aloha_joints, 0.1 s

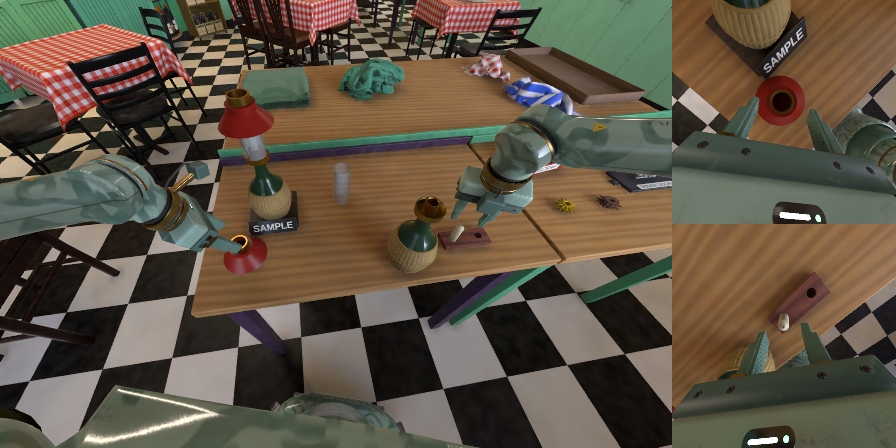R joints 117 43 -118 102 -114 81 -131, 542 -239 105, 12 -4 -99, -25 -97 0, 46. L joints 77 80 -79 133 91 -70 33, 431 277 97, 31 -27 -91, -67 -75 0, 68. Torso joints 240. Camera 183 10 506, 60 8 -80, 13 -99 0
[1.350, 1.397, -1.379, 2.321, 1.591, -1.219, 0.569, 0.62, 2.037, 0.759, -2.061, 1.785, -1.987, 1.407, -2.280, 0.42, 0.240]

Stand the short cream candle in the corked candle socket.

[1.350, 1.397, -1.379, 2.320, 1.591, -1.218, 0.568, 0.62, 2.034, 0.760, -2.062, 1.786, -1.991, 1.403, -2.275, 0.42, 0.240]
